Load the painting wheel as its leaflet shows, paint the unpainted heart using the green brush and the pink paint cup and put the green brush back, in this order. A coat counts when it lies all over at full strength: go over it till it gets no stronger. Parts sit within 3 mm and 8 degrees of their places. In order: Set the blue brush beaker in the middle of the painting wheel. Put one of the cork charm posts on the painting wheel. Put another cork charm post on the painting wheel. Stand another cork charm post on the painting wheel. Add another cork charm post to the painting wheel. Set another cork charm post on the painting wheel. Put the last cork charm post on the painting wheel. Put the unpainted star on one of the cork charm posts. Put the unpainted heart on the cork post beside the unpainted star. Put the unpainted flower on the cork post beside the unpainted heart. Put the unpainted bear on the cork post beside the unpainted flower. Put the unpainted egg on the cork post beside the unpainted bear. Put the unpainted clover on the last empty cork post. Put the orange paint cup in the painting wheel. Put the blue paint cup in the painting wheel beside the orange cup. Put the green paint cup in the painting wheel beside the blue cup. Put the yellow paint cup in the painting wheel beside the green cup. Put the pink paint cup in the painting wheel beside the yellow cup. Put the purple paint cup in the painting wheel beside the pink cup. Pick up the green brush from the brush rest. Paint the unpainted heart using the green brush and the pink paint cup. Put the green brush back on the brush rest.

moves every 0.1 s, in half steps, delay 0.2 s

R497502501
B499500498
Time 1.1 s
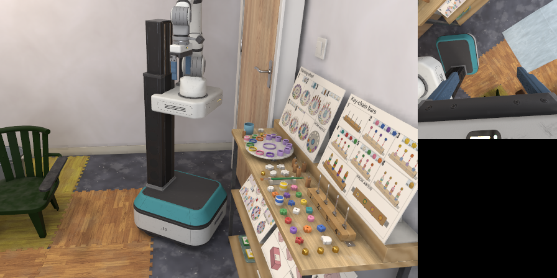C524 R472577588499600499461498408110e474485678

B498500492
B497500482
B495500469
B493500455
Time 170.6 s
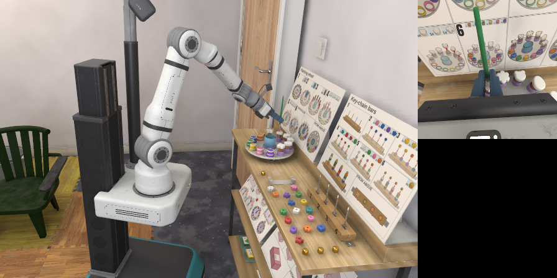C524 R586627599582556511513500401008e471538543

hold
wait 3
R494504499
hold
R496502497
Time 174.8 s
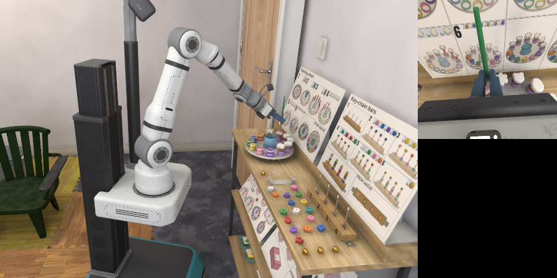C524 R587627599582556510513499401008e471538543

hold
R490504498
R484504499
R480504498
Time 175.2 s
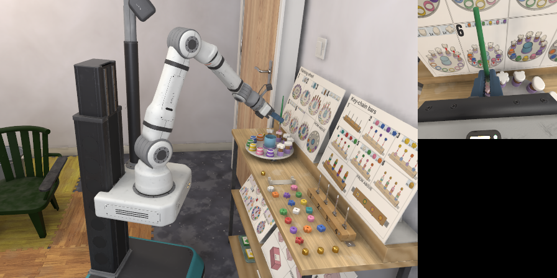C524 R586627599582556510513499401008e471538543

R480504496
R491504496
R504504499
R513504498
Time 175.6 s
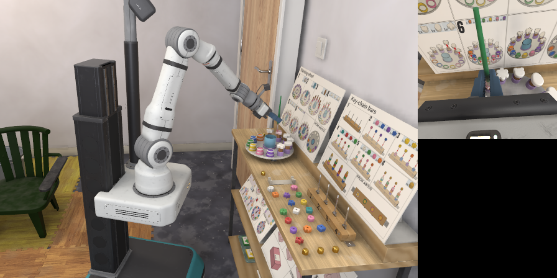C524 R583627599582557510513499401008e469537543

R513504498
R509504504
R510504512
R511504518
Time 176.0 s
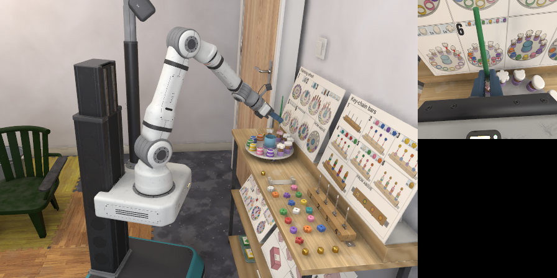C524 R586627599582557510513500401008e470537543

R511506518
R501504504
R490504488
R482504478
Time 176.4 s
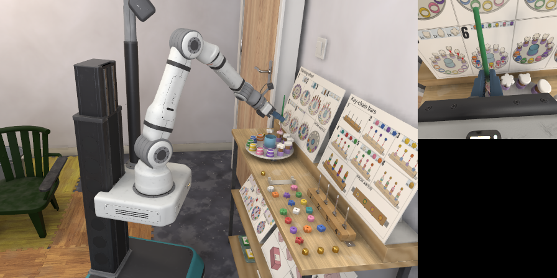C524 R588627603582557510512499401008e473539545

R484504480
R495504483
R508504483
R514504480
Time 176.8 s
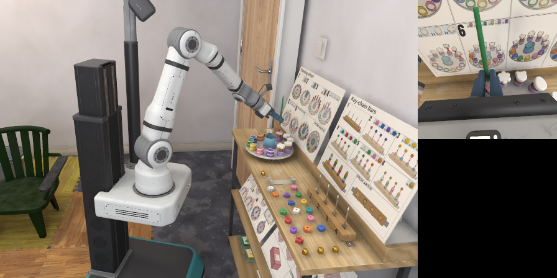C524 R586627600582556511513500401008e471538544

R514506480
R502504492
R487504503
R479502512
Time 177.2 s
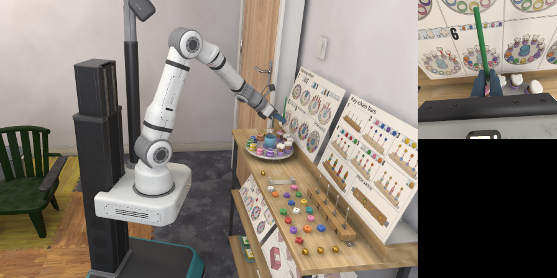C524 R589627597582557510513500401008e472538543

R479504512
R482504507
R482504498
R480504496
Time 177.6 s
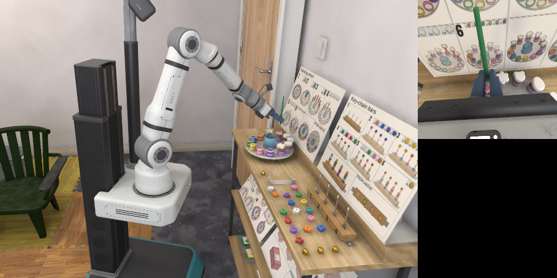C524 R586627599582556510512499401008e471538543

R480504496
R492504498
R504504499
R512504500
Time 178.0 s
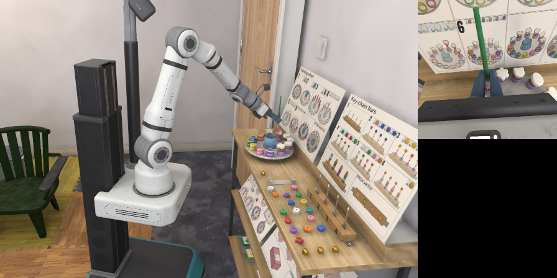C524 R583627599582557510513500401008e469537543

R510504500
R511504494
R513504486
R518504481
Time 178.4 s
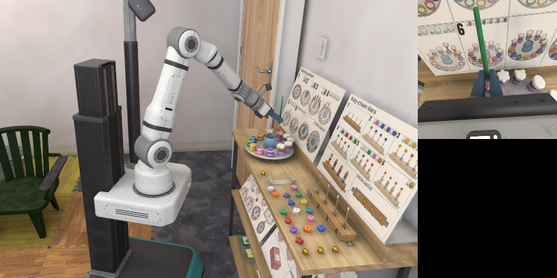C524 R585627600582557510513500401008e470538543

R518506481
R504504493
R487504505
R477502512
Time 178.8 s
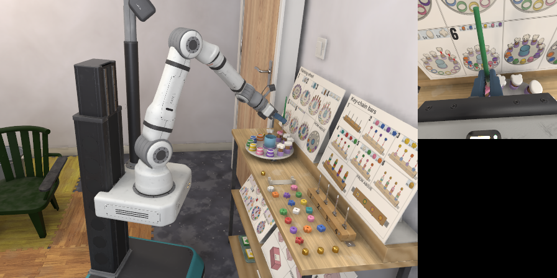C524 R589627597582557510513500401008e472538543

R479504512
R491504513
R503504513
R509504518
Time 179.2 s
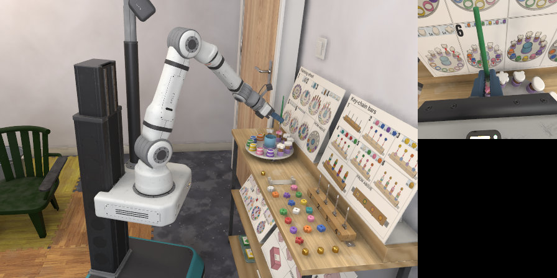C524 R586627599582556510513499401008e471538543

R509504516
R499504504
R490504488
R484504480
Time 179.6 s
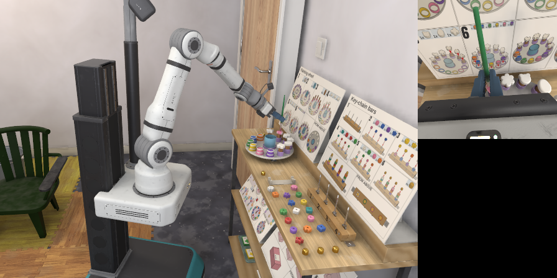C524 R588627603582557510512499401008e473539545

R486504481
R489504485
hold
hold
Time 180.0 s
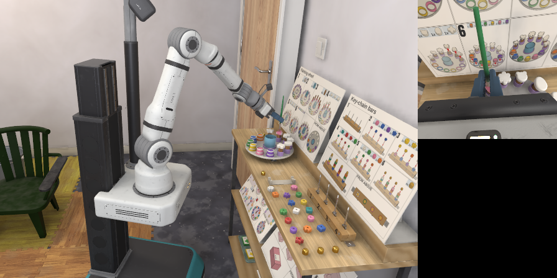C524 R586627600582556511513500401008e471538544

hold
hold
R496502497
R496498497
R497490495
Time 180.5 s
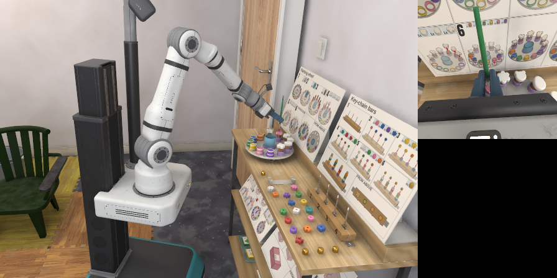C524 R586627600582557510513500401008e471538543

R495482495
R487476485500502500500
R475476470500504502500
R457484442501506506500
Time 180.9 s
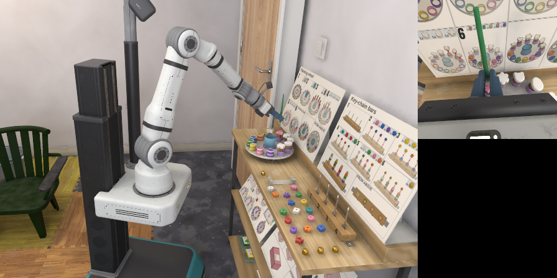C524 R586624599582557510513500401008e470537543

R441492420500508508500
R431498408500510510500
R431504408500512510500
R433518409500512510500
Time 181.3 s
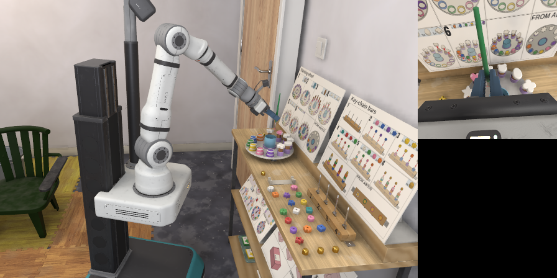C524 R577621587579560507508500400008e461534535

R438532416498510510500
R450540435498508508500
R466542456499506506500
R482540478499504504500
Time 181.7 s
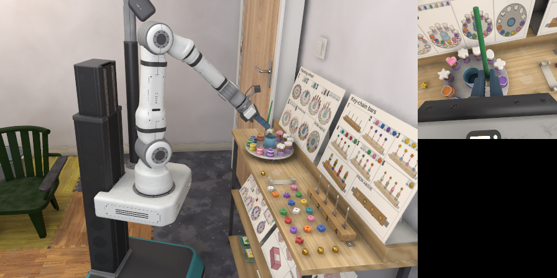C524 R564625570575566501501500400008e448533526

R493534493
R498524498
R498516498
hold
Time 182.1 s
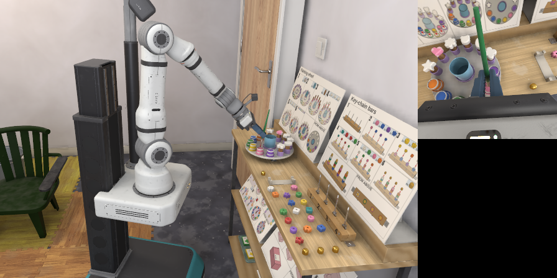C524 R562632566574568499499500400008e449533526

hold
R496498499
R494490499
R496480499
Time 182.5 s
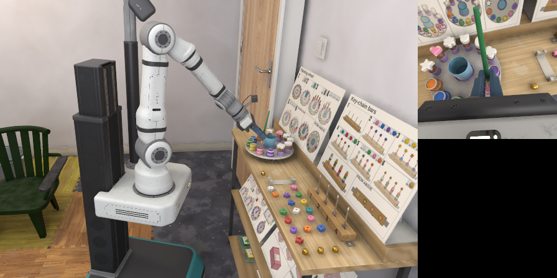C524 R562633566574567499499500400008e450533527

R498474500
R506468509500498498500
R517466526501496496500
R534470552500494492500
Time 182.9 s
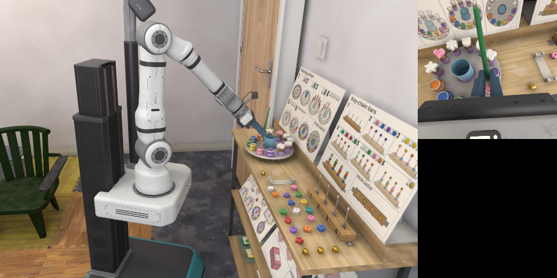C524 R562629566574567499499500400008e447533525

R550480574500492490500
R560492586500490490500
R562498588502488490500
R560500588502488488500
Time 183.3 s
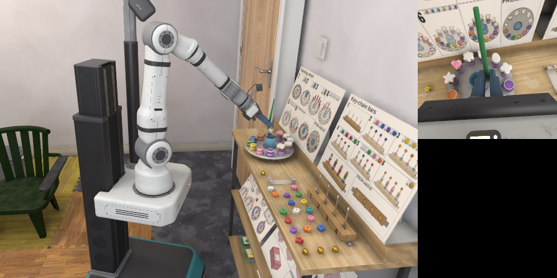C524 R570623578577564502503500400008e452533528

R557502581500490488500
R542512562500492490500
R526522540501494494500
R509518518
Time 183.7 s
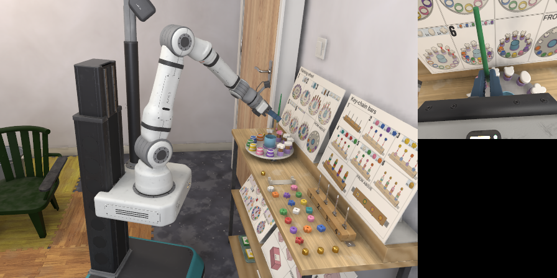C524 R583623596581558508511499401008e465535539

R499508504500498498500
hold
hold
R500506498
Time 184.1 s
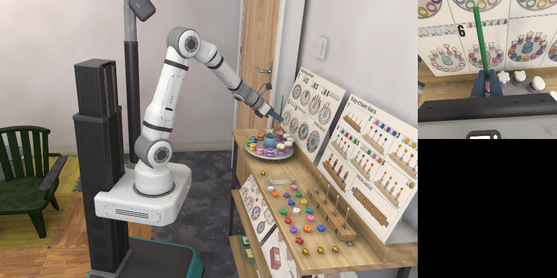C524 R585626600582556510513499401008e470537543

R501508496
R495508495
R487504495
R480502496
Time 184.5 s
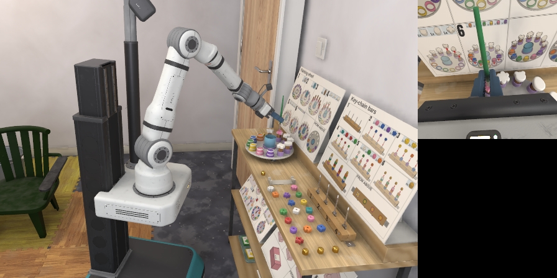C524 R586627599582556510513499401008e471538543

R482502498
R492502498
R506502499
R513504498
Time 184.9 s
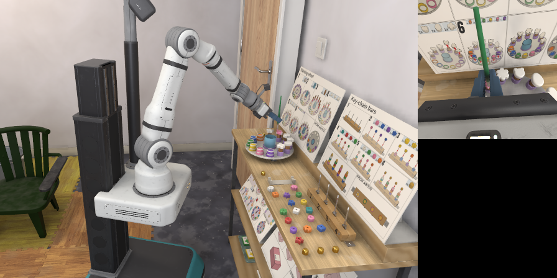C524 R583627599582556510513499401008e469537543

R511502498
R510502492
R511504484
R512504480
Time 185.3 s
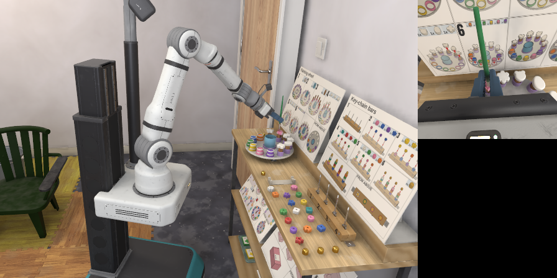C524 R586627599582557510513499401008e471538543

R512504482
R501502494
R489502506
R479502512
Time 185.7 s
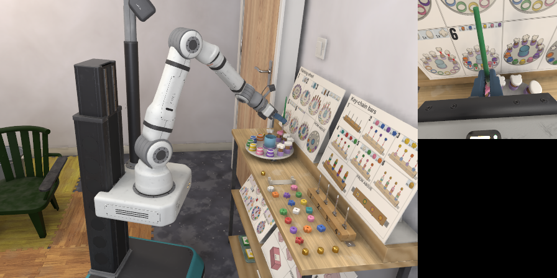C524 R589627597582557510513500401008e472538543

R479502512
R491502513
R505502513
R513504515
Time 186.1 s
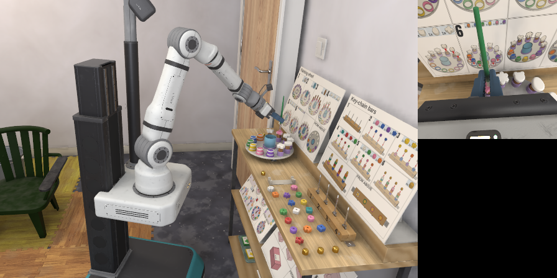C524 R586627599582556510513499401008e471538543

R509504514
R498504502
R488502487
R482502478
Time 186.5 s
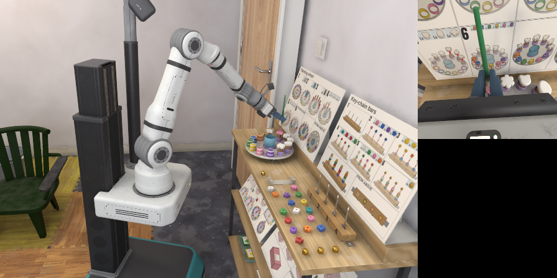C524 R589627603582556510513499401008e473539545

R484502480
R482502486
R481502492
R480502498
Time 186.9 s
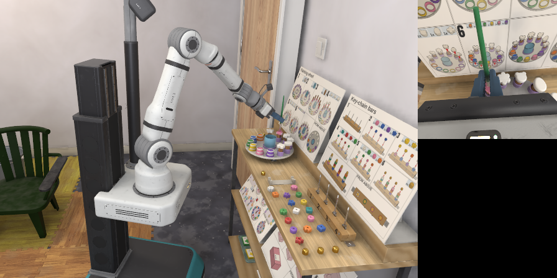C524 R586627599582556511513500401008e471538544

R482502498
R492502498
R507502497
R513502498
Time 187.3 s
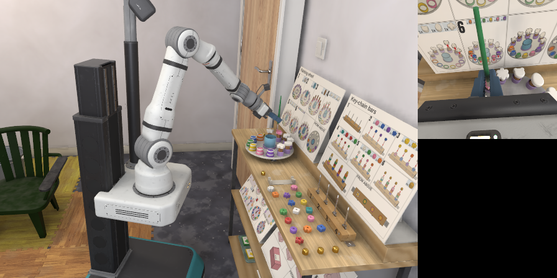C524 R583627599582556510513499401008e469537543

R511502498
R509502494
R511504486
R514504480
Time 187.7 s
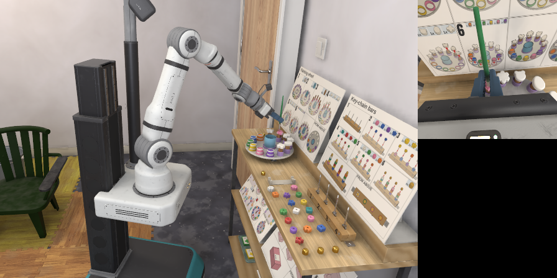C524 R586627599582557510513499401008e470538543

R512504480
R502502492
R487502505
R479502514
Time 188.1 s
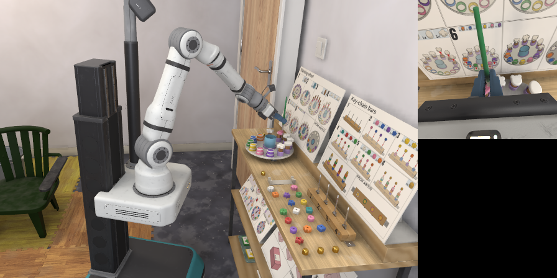C524 R589627596582557510513500401008e472538543

R479502514
R491502513
R506502511
R513504515
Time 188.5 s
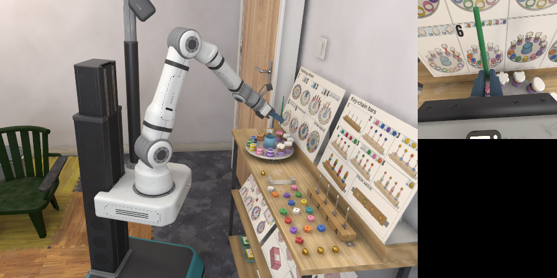C524 R586627599582556510513499401008e471538543

R509502514
R498504502
R488502487
R482502480
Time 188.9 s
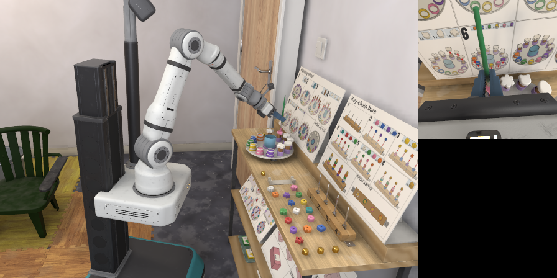C524 R589627603582557510513499401008e473539545

R483502482
hold
R493502493
hold
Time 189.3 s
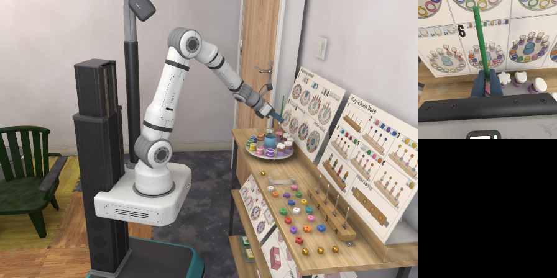C524 R586627600582556510513500401008e471538544

hold
R491502496
R487502495
R480502496
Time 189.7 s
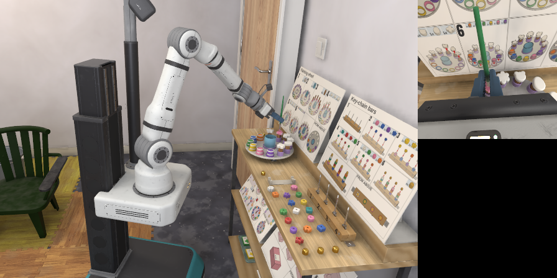C524 R586627599582556510513499401008e471538543

R480502496
R492502498
R506502499
R513504498
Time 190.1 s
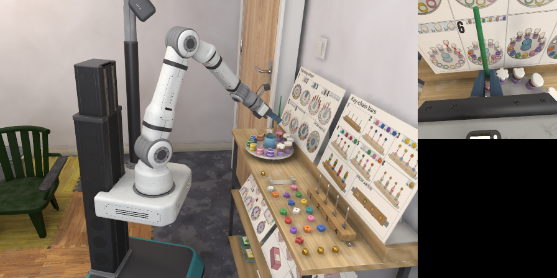C524 R583627599582556510513499401008e469537543

R511502498
R509504494
R513504486
R514504480
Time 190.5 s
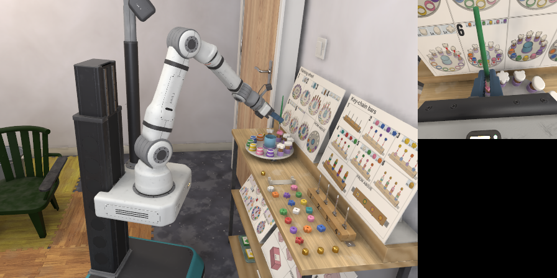C524 R586627599582557510513499401008e470538543

R514504480
R499502494
R487502505
R479502512
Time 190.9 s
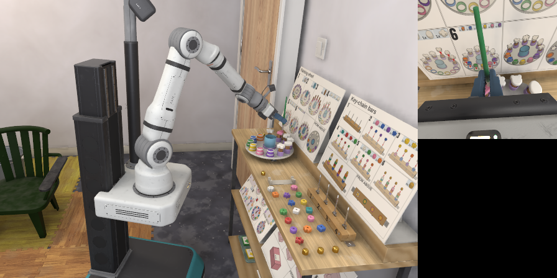C524 R589627597582557510513500401008e472538543

R481502512
R491504513
R503504513
R511504517
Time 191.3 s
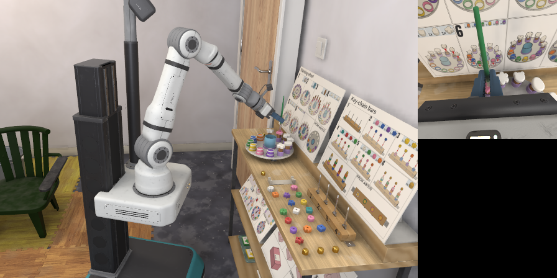C524 R586627599582556510513499401008e471538543

R511504517
R499504504
R488504487
R482502478
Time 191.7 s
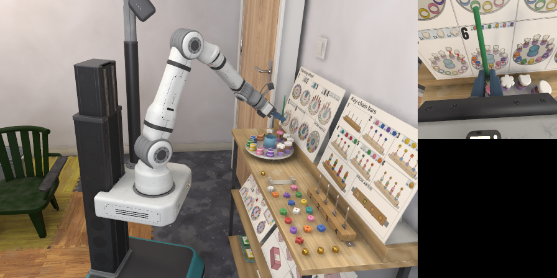C524 R589627603582556510513499401008e473539546

R484502478
R484502487
R483502492
R480504496
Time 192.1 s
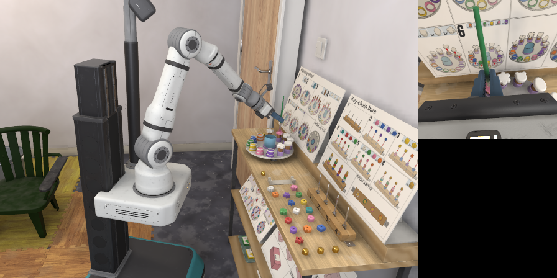C524 R586627599582556511513500401008e471538544

R480502496
R492504498
R506502499
R513502498
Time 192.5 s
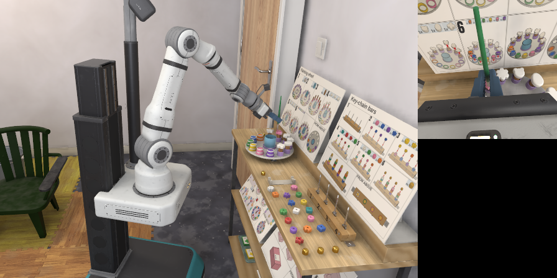C524 R583627599582556510513499401008e469537543

R511502498
R511504494
R513504486
R514504480
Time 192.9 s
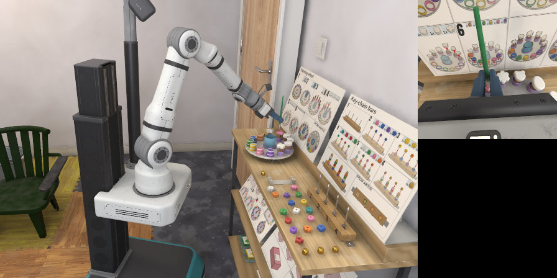C524 R586627599582557510513499401008e470538543

R514504480
R501502494
R487502505
R479502512
